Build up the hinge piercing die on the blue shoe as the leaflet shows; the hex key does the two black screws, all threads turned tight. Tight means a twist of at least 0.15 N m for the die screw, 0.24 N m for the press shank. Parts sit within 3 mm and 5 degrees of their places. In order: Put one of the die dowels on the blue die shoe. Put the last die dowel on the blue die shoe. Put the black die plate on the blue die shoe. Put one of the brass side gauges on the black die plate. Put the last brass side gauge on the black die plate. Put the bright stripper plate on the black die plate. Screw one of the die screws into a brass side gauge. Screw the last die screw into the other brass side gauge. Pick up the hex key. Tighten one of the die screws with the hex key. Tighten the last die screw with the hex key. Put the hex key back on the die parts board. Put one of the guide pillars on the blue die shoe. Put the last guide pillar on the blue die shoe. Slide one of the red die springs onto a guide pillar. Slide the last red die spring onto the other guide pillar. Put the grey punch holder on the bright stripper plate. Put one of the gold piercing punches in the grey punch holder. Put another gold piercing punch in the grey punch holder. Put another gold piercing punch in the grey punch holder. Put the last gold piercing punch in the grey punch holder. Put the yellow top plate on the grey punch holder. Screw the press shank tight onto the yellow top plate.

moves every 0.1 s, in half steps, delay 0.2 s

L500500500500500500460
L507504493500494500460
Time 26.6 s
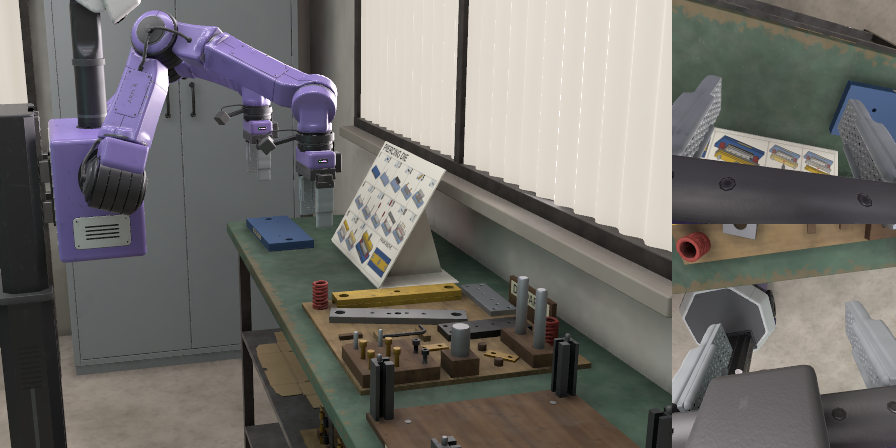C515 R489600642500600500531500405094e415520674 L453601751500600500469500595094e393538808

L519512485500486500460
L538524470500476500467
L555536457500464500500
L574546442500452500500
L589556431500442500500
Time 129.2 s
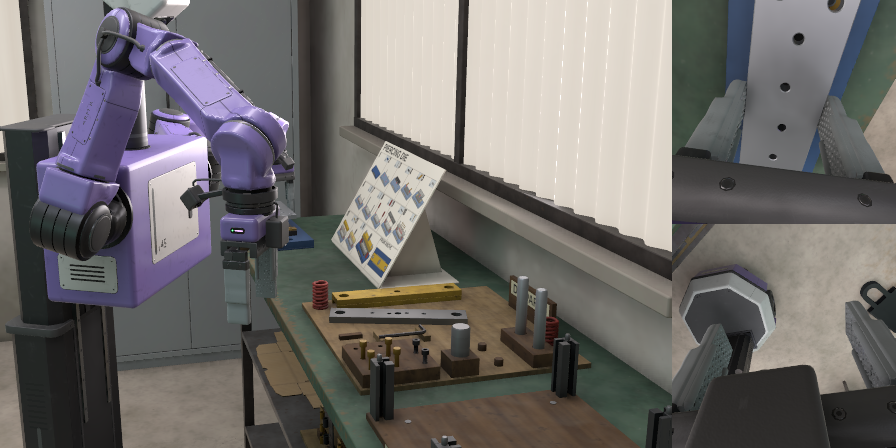C515 R470600522500600500474500403094e421518584 L459640825505600501405505470058e399576763

L500494497
L500498494
L500502494501500499500
L499504496
L500506497
L500506497
L500506497
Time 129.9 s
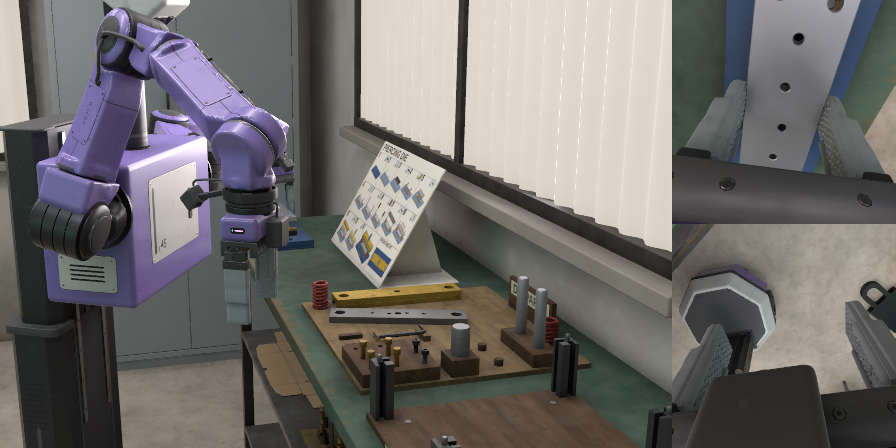C515 R470600522500600500474500403094e421518584 L459641825505600502405506470058e399576763

L499506499
L499506499
L499506499e504496502
L500506497
L500508497
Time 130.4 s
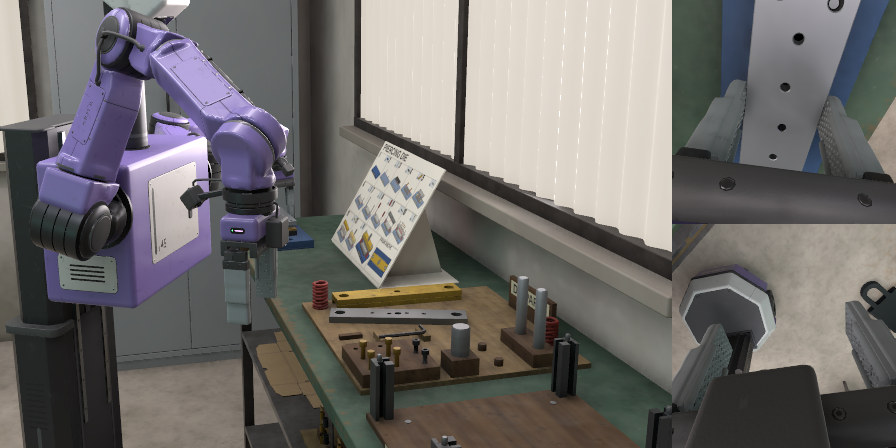C515 R470600522500600500474500403094e421518584 L459644825506600502405506470058e399578763

L499508499
L497508497
L497504497
hold
hold
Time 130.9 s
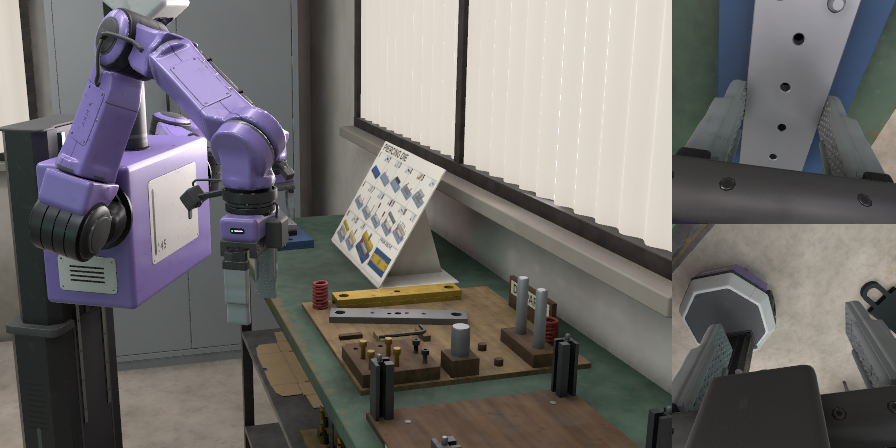C515 R470600522500600500474500403094e421518584 L460646825505600502405506470058e400578763

L499508499500500500512
hold
hold
L500498500
L500490500
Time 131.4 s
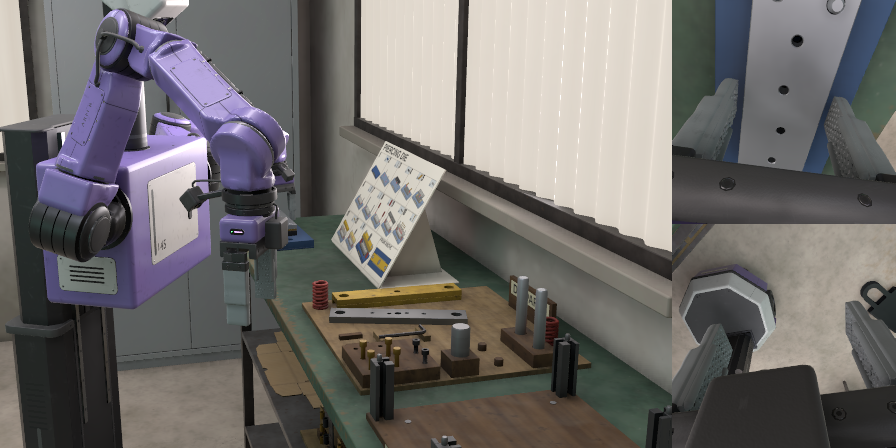C515 R470601522500600500474500403094e421518584 L459647825505600502405506470070e400578763

L500480497
L503468492
L508460479
L520466457
L530476432500498500460
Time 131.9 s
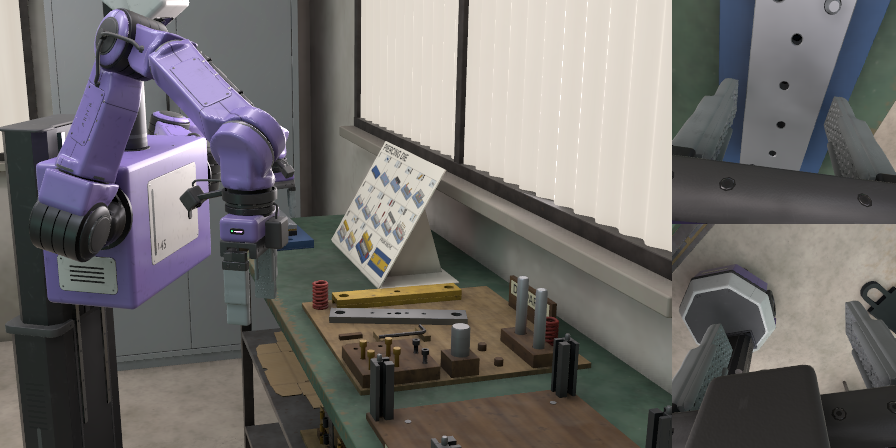C515 R470600522500600500474500403094e421518584 L460644824505600502405506470070e399577763

L542488404500496500460
L553494380499496501460
L559496364499496501489
L565498353499496501500
L567498348499494501500
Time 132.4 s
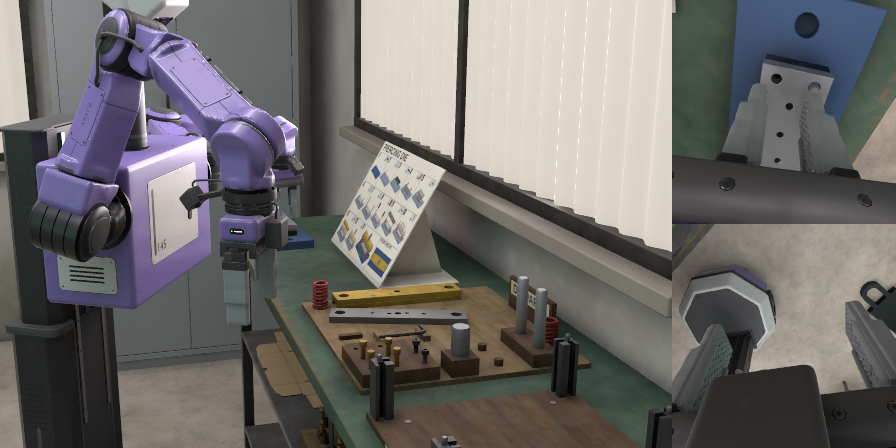C515 R470600522500600500474500403094e421518584 L467640808505600502405506468026e395575761

L567498346
L566498347497494500500
L564498345497494500500e535506517
L564498345497494500500
L563496344
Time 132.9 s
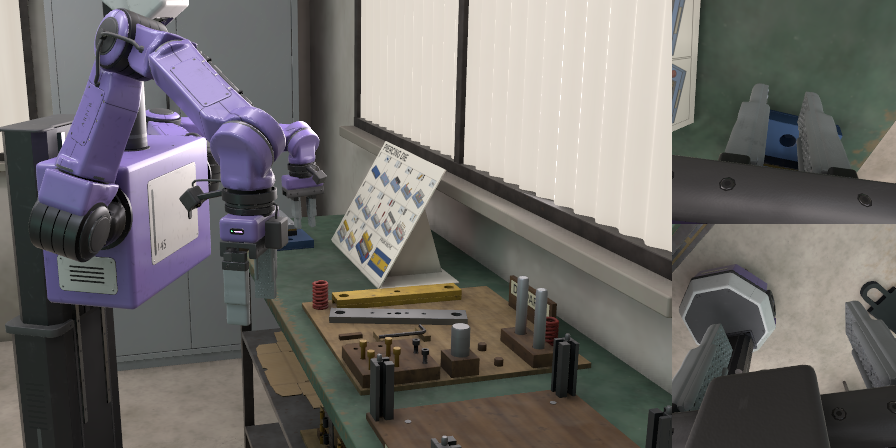C515 R470600522500600500474500403094e421518584 L480640778504600502407505465026e395575761

L561498343499496501500
L559498342499496501500
L557498344499494501500
L556496345
L553496351497494500500
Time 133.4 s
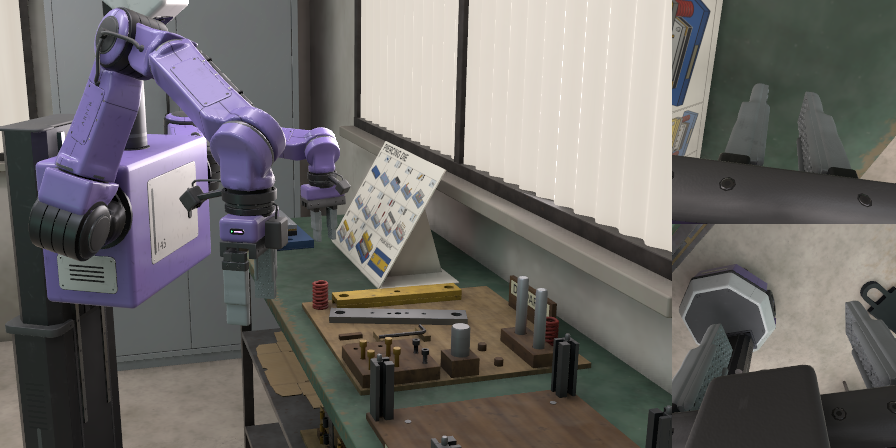C515 R470601522500600500474500403094e422518584 L493639746503600502408504461026e408578766

L547496359
L540498376497496500500
L536498388500496500500
L536498388
L537498378500496500500
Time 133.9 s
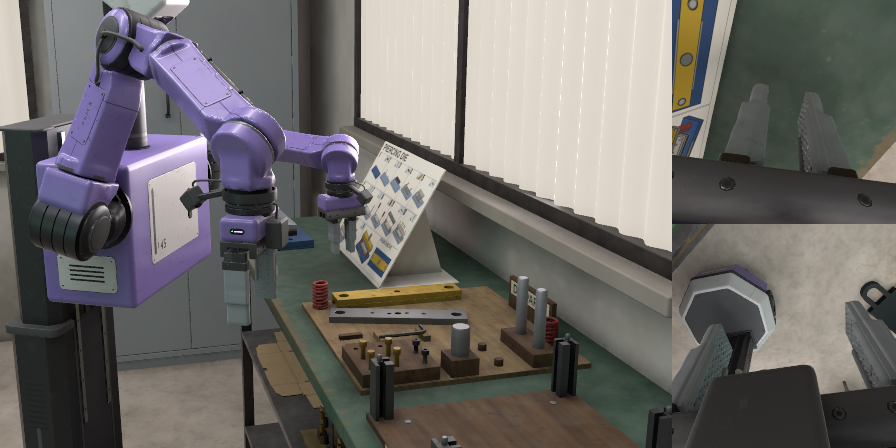C515 R470601522500600500474500403094e422518584 L503639718503600501409503458026e432582769

L541498364497496500500
L543498352497496500500e641522435
L543498343497496500500e643524419
L542498339499496501500e641526402
L540498337499494501500e630522391
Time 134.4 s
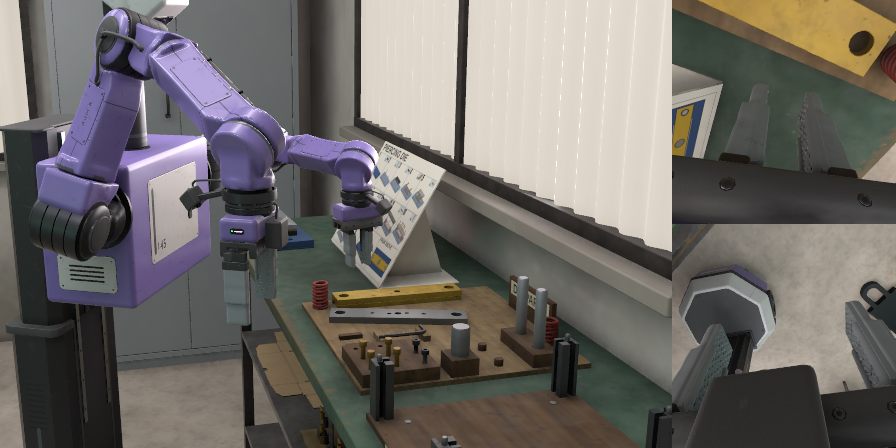C515 R470601522500600500474500403094e421518584 L511638692502600501410502455026e458586762

L540500337e620518376
L539498339499494499500e604516368
L538498337499494499500
L535498337
L535500337497496500500
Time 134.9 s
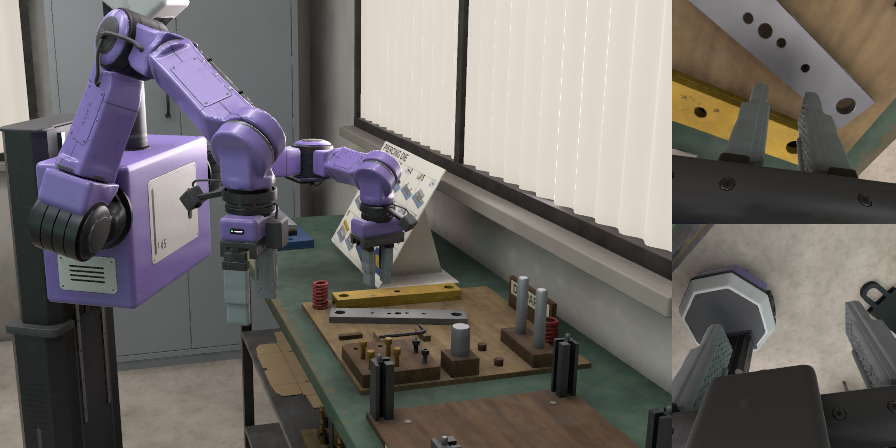C515 R470600522500600500474500403094e421518584 L519638660501600501412501452026e485590739

L535500337497496500500
L535500337497494500500
L533500341
L532500348499496499500
L527502367499496499500
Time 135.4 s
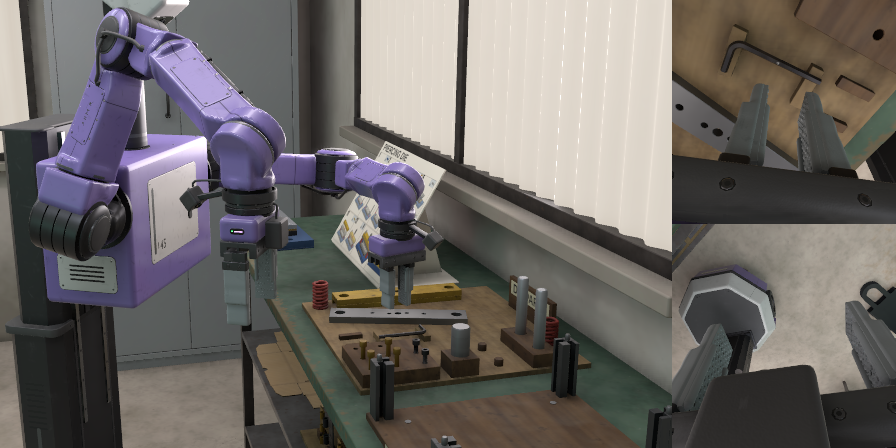C515 R470601522500600500474500403094e422518584 L526638627500600501414500449026e498590709

L523502389499496499500
L517512421
L515520451
L509522478
L506514492
